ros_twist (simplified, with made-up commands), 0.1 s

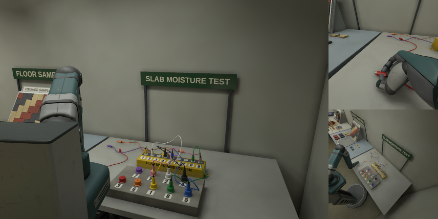R 470 207 2, 19 60 -78, 95 -30 1, 2, tips 18 33 107, 19 57 109, 7 43 66. Base. Camera -420 -315 597, 96 9 -25, 9 -100 0

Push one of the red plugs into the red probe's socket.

twist: {linear: {x: 0.002, y: 0.005, z: 0.002}, angular: {x: 0.61, y: -0.23, z: -0.28}}
gripper: {position: 0.000}
thumb: {thumb_x: 0.000, thumb_y: 0.000, thumb_z: 0.000}
index: {index_x: 0.000, index_y: 0.000, index_z: 0.000}
middle: {middle_x: 0.000, middle_y: 0.000, middle_z: 0.000}
cmd_vel: {linear: {x: 0.000, y: 0.000}, angular: {z: 0.00}}
